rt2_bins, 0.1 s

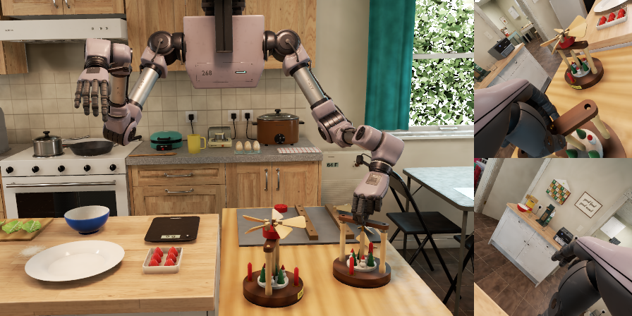R 550 -320 1351, 25 4 -97, 95 16 26, 96, tips 15 -12 123, 26 105 124, 5 106 125, -16 106 122, -40 102 103. L 521 386 1032, -1 -3 -100, -75 66 -1, 20, tips 15 -29 125, 22 -64 125, 5 -64 125, -12 -43 56, -28 -41 51. Base. Camera 1737 12 1485, -98 1 -21, 2 100 -2

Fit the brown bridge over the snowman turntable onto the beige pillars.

0 128 128 128 128 128 128 0 128 128 128 128 128 128 128 128 128 128 128 128 128 128 128 128 128 128 128 128 128 241 128 128 128 128 128 128 128 128 128 128 128 128 128 128 128 128 128 128
